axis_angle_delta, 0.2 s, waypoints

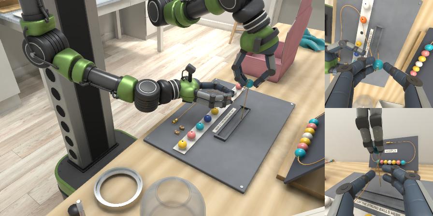R 591 13 103, 94 34 0, 34 -94 0, 14, tips 0 -16 146, 12 15 147, -12 15 147. L 641 31 160, 0 0 -100, 98 21 0, 16, tips 0 17 145, 12 -17 147, -12 -17 147. Base. Camera 824 -615 523, -49 65 -59, 80 60 0

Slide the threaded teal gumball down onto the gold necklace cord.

right position: 0.0 0.1 -2.4; gripper: 1.4; thumb: 0.0 0.0 0.0; index: 0.0 0.0 0.0; middle: 0.0 0.0 0.0
left position: 0.0 -0.1 0.8; gripper: 0.2; thumb: 0.0 -0.4 -0.1; index: 0.0 0.3 -0.1; middle: 0.0 0.3 -0.1
base: 0.0 0.0 0.0
